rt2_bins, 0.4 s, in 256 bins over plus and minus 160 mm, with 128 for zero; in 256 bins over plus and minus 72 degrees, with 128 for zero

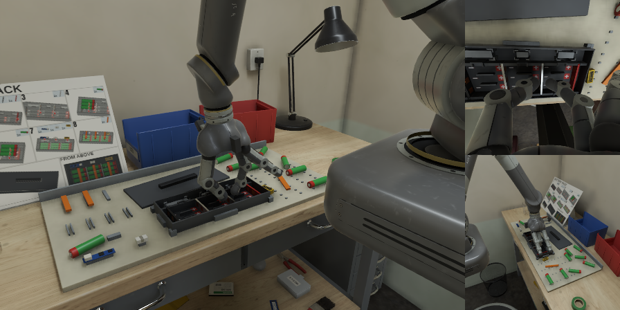R 467 70 52, -1 -13 -99, -13 -98 13, 11, tips 0 -18 176, 30 122 160, 0 16 178, -30 123 159. Base. Camera -79 515 436, 71 -59 -39, -64 -77 1

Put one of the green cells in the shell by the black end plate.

0 135 183 154 129 128 99 217 128 126 128 128 127 128 128 130 128 128 128 128 128 128 128
